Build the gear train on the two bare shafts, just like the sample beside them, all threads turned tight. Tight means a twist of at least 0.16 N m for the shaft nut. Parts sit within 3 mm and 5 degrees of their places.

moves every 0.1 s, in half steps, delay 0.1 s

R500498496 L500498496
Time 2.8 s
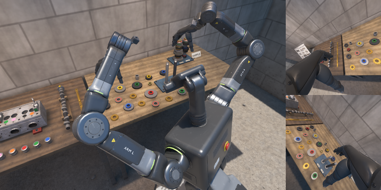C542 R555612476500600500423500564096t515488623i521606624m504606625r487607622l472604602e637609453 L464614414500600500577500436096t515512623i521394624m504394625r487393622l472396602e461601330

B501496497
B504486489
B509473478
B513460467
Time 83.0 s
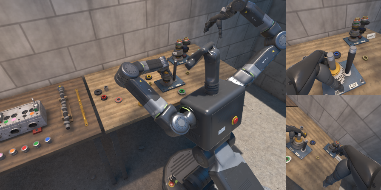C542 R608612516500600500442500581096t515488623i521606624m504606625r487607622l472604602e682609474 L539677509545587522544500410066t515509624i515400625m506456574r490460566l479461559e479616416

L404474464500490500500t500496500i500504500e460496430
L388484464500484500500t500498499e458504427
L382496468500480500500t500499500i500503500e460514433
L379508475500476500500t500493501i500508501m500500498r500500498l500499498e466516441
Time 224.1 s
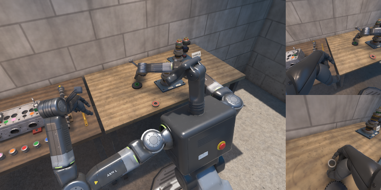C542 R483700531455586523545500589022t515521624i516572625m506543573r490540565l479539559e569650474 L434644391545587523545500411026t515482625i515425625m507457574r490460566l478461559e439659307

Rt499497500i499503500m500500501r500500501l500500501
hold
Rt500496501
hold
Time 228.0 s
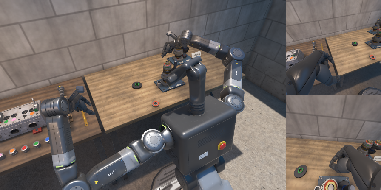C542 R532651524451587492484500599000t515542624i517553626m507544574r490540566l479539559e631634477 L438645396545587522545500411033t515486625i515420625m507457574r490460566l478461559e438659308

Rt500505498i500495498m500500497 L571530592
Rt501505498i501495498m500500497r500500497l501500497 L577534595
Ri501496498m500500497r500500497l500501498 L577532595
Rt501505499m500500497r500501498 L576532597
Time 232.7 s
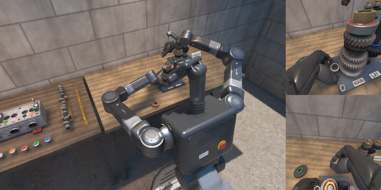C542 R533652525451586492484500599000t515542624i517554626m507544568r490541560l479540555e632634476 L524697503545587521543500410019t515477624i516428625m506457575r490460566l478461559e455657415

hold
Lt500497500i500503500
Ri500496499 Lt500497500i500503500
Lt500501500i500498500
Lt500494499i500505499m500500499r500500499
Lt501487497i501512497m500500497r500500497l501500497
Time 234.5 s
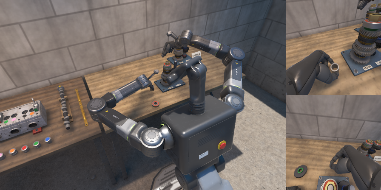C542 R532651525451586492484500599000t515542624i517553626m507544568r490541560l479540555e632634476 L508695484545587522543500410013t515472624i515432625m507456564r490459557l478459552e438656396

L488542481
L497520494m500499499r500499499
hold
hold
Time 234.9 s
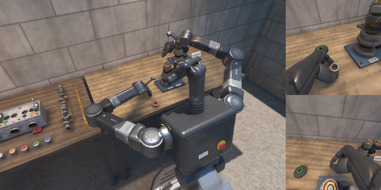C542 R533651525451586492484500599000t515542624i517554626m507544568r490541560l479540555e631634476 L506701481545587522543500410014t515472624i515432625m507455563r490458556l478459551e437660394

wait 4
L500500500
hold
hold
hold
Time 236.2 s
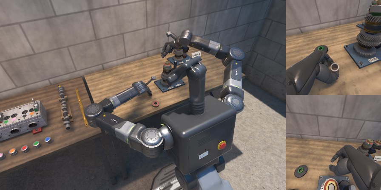C542 R530652522451586490482501598017t515525625i516570627m507543572r490540563l479539557e629634477 L506701482545587522543500410017t515474624i515431625m507455563r490458556l478459551e437660394

R423516416503480500500t500492499m500500502 L499492496t500502500i500498500
R427530409501476501500i500502500e466500508 L495464489t500507500i500494500m500501504r500500503l500501502
R436544409500474500500r500501501l500501501 L485434476i500495500m500502507r500501504l501502505
R450560413500476500500i500499500 L468416455m500502507r500503505
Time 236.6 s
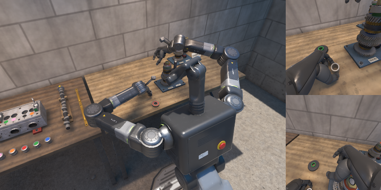C542 R515656507452587484468500595036t515512624i515582626m507543575r490540565l479538559e623633479 L505698481545587522543500410023t515479624i515426625m507456565r490458558l478459553e436656392

R459572417500480500500 L453422437m500500506r500501505l500501502
R473586423500486500500t500501500 L441432421t500501500m500500505r500500504l500500502
R483592427500492500500i500499500 L436442412r500499503e467478396
R493600438 L433448409r500500502e472484386
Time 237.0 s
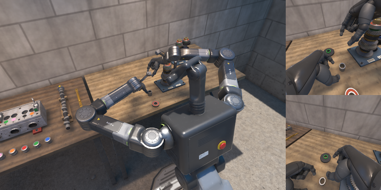C542 R508671492455587479457500590035t515513624i515581626m507543575r490540566l479539559e620639481 L496683469545587522544500410027t515482624i515424625m507457573r490460564l478461557e429651376

R498602446 L433452409r500500502l500500502e480490384
R501594463 L434452411500500500500e487494379
R502578476 L433454409
R503546489 L434452411l501500501
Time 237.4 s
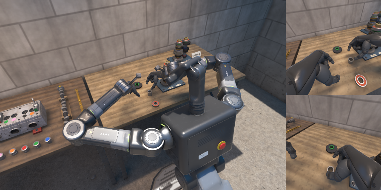C542 R507690482455587479457500590034t515513624i515580626m507543575r490540566l479539559e618647482 L482675452545586522544501410027t515482624i515424625m507457574r490460566l478461559e426650352

L433454409
L436454409
R501498499 L436454409
L434452411
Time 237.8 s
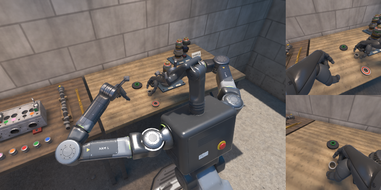C542 R507694482455587479457500590034t515513624i515580626m507543575r490540566l479539559e618649483 L469666434545586522544501410027t515482624i515424625m507457574r490460566l479461559e428652331

L434454411499498501500
L434452411
L434452411
L434452411499500499500
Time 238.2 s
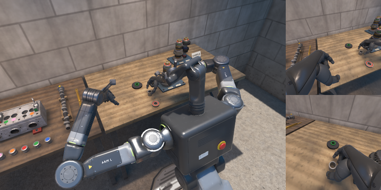C542 R507694481455587479457500590034t515513624i515580626m507543575r490540566l479539559e618649483 L455657417544587523545501411027t515482624i515424625m507457574r490460566l479461559e434656315

L434454411
L434454411e518518466
L436454412e513516479
L445458422e507512487
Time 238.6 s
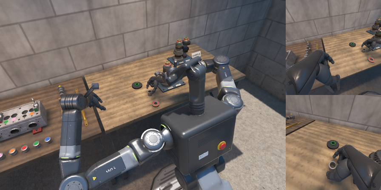C542 R507694482455587479457500590034t515513624i515580626m507543575r490540566l479539559e618649483 L442649400545586523545500411027t515482624i515424625m507457574r490460566l479461559e438659308

L458468438e504506493
R503498500 L475480463
hold
hold
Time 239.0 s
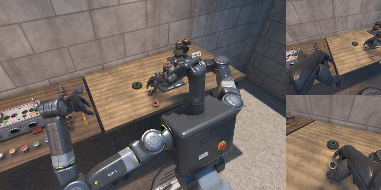C542 R507694482455587479457500590034t515513624i515580626m507543575r490540566l479539559e618649483 L434644390545586523545500411027t515482624i515424625m507457574r490460566l479461559e439660307

hold
hold
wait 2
L506496500
hold
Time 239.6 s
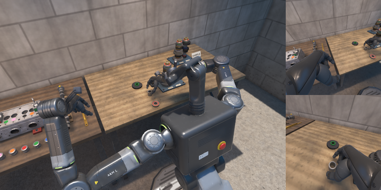C542 R507694482455587479457500590034t515513624i515580626m507543575r490540566l479539559e618649483 L434644390545586522545500411027t515482624i515424625m507457574r490460566l479461559e439660307

hold
L503496500
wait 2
R504514502499500501500t500505501i500495500
R504530504
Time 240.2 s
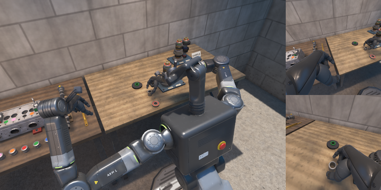C542 R507694482455587479457500590034t515513624i515580626m507543575r490540566l479539559e618649483 L434643390545586522545500411027t515482624i515424625m507457574r490460566l479461559e438659307

R504538504t500502500i500498499
R503530500t501508499i501492499m500500498r500500499l500500499
Rt500501500i500499500m499500500r499500500l501500500
R503506497
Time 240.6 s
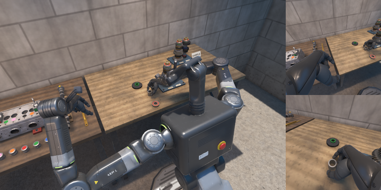C542 R507701482455586478457500590024t516520624i515573625m507544574r490540566l479539559e618653483 L434643390545586522545500411027t515482624i515424625m507457574r490460566l479461559e438659307

Rm500500501r500500501l500500501
R503500500
hold
hold
Rt500504500i500497500
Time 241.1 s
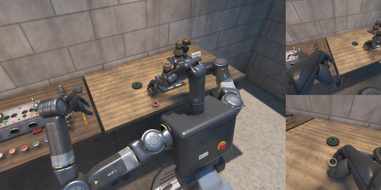C542 R507701482455586478457500590026t515518625i515575626m506543574r490540566l478539560e618653483 L434643390545586522545500411027t515482624i515424625m507457574r490460566l479461559e438659307

Rt500507500i500495500
Ri500494500
Rt500506500i500494500
Rt500505500i500494500
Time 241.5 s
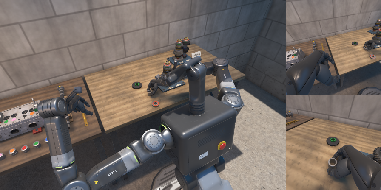C542 R507701482455586478457500590017t515525625i515569626m506543574r490540566l478539560e618653483 L434643390545586522545500411027t515482624i515424625m507457574r490460566l479461559e438659307

Rt500505500i500499500
Rt500506498i501493498m500500499r500500499l500500499
Rt501512496i502486496m500500497r500500497l501500497
R501496499t501517494i502481494
R501490499m500500497r500500497l501501497
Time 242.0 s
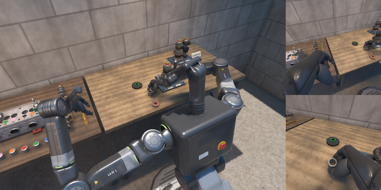C542 R507701482455586478457500590014t515527624i515568625m506544573r490540565l479539558e618653483 L434643390545586522545500411027t515482624i515424625m507457574r490460566l479461559e438659307

R504478499m500500497r500500497l501500498
R510454499i503483495m500500497r500500497l500500498e504466496
R520428495500502500500m500500497r500500497l500500498
R536408488500506500500
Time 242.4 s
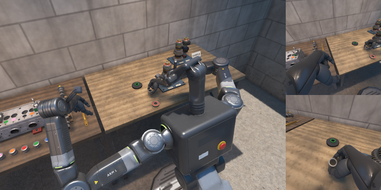C542 R508696482455586478457500590014t515527624i515567625m507544569r490540561l479540555e620648482 L434643390545586522545500411027t515482624i515424625m507457574r490460566l479461559e438660307

R554404484500508500500m500500497r500501497l500501498
R568406485500510500500
R577408490500512500500m500500497r500501498l500501498
R579412502500514500500
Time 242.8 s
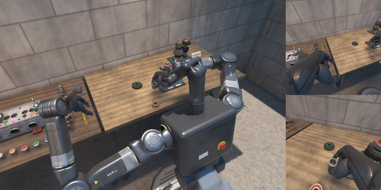C542 R518678479453586481462500593014t515527624i515567625m507544566r490541558l479541553e630640478 L434643390545586522545500411027t515482624i515424625m507457574r490460566l479461559e438660307

R577414515500516500500m500501498r499501498l500501498
R579418530500520500500e560474467
R575422541499520499500e559478469
R574426554499518499500
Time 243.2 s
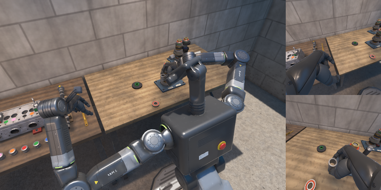C542 R533662483451586487473500596014t515527624i515567625m507545563r490542556l478542551e643635472 L434643390545586522545500411027t515482624i515424625m507457574r490460566l479461559e438660307

R571430562500512500500
R565442576500502500500
R559452588500490500500
R550466602500478500500
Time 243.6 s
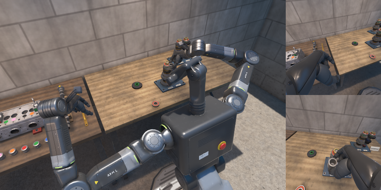C542 R546650495451586489479500598014t515527624i515567625m507545563r490542556l478542551e650636468 L434643390545586522545500411027t515482624i515424625m507457574r490460566l479461559e438659307

R541478604501470501500
R533494593501470501500
R525502573503474500500t503516496m500500499r500501500
R515506541501484499500
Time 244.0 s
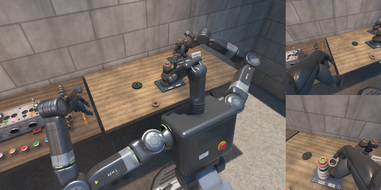C542 R554647514453586480461501592014t515527624i515567625m507545563r490542556l478542551e650640469 L434643391545587522545500411027t515482624i515424625m507457574r490460566l479461559e438659307

hold
hold
hold
hold
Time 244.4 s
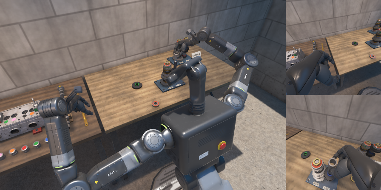C542 R555648517455587478457501590014t516527624i515567625m507545563r490543556l478542551e649641470 L434643390545587522545500411027t515482624i515424625m507457574r490460566l479461559e438659307

R500508497e507500499
R499520496e509502497
R500532494e511508495
R503540497
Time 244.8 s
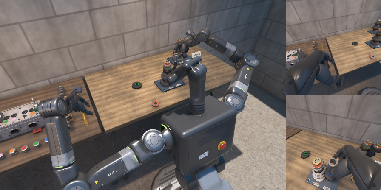C542 R554651517455587478457500590014t516527624i515567625m507545563r490543556l478542551e651641469 L434643390545587522545500411027t515482624i515424625m507457574r490460566l479461559e438660307

R501562499
R501580499
R503586497
R502572496
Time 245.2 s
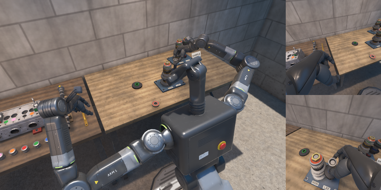C542 R554663517455587478457500590014t516527624i515567625m507545563r490543556l478542551e653646468 L434643390545587522545500411027t515482624i515424625m507457574r490460566l479461559e438660307

R502544496
hold
hold
hold
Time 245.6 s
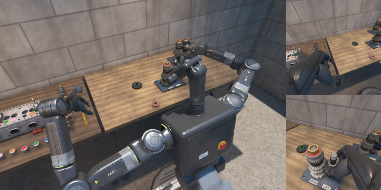C542 R554671517455587478457500590014t515527624i515568625m507545563r490543556l478542551e655649468 L434643390545587522545500411027t515482624i515424625m507457574r490460566l479461559e438660307

Rt501512497i502487497
Rt500504499i500495499
Rt500499500i500501500
R501496499t501498500i500501500
Rt501498500i501501500
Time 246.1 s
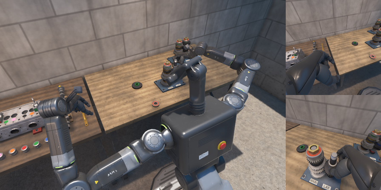C542 R554671517455587478457500590017t515526624i515570626m507545563r490543556l478542551e655649468 L434643390545587522545500411027t515482624i515424625m507457574r490460566l479461559e438660307

Rt500497500i500501500
Rt500494500i500505500m500500502r500499501l500499501
Rt500489500i500510499m500499506r500497503
Rt500485501i500515500r500498506l501498505
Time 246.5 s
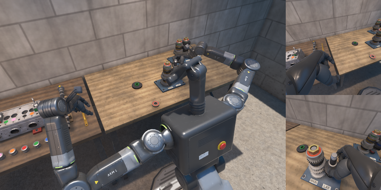C542 R554671517455587478457500590026t515520624i515575625m507544565r490541557l478541551e654649468 L434643390545587522545500411027t515482624i515424625m507457574r490460566l479461559e438660307

Rt500482500i500517500m500500506l501499504
Rt500482500i500517500m500500506r500500503l501498504
Rt500482499i500513500r500500502l500499504
Ri500510499r500500502l500500504
